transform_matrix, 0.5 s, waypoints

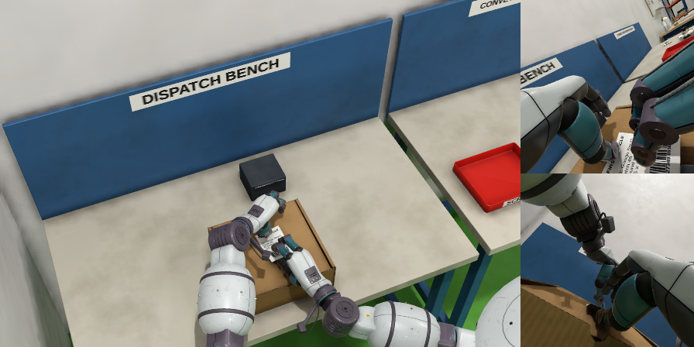R 729 104 997, 86 10 -50, 50 1 87, 28, tips 23 32 154, 30 81 154, 6 81 155. L 845 67 999, 26 -38 -89, -52 72 -46, 50, tips 22 -22 152, 30 -93 155, 6 -93 155. Base. Camera -230 619 2610, 59 -28 -76, -45 -89 -2
right matrix: -0.091 0.497 0.863 0.729 0.995 0.012 0.098 0.104 0.038 0.868 -0.495 0.997; gripper: 0.028; thumb: 0.023 0.032 0.154; index: 0.030 0.081 0.154; middle: 0.006 0.081 0.155
left matrix: -0.815 -0.517 0.260 0.845 -0.579 0.723 -0.377 0.067 0.007 -0.458 -0.889 0.999; gripper: 0.050; thumb: 0.022 -0.022 0.152; index: 0.030 -0.093 0.155; middle: 0.006 -0.093 0.155
base: 0.000 0.000 0.000

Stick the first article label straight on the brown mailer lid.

right matrix: -0.099 0.530 0.842 0.708 0.995 0.024 0.101 0.080 0.034 0.848 -0.529 1.012; gripper: 0.025; thumb: 0.022 0.036 0.154; index: 0.030 0.080 0.154
left matrix: -0.817 -0.512 0.264 0.847 -0.577 0.724 -0.379 0.069 0.003 -0.462 -0.887 0.987; gripper: 0.067; thumb: 0.018 -0.007 0.153; index: 0.030 -0.094 0.155
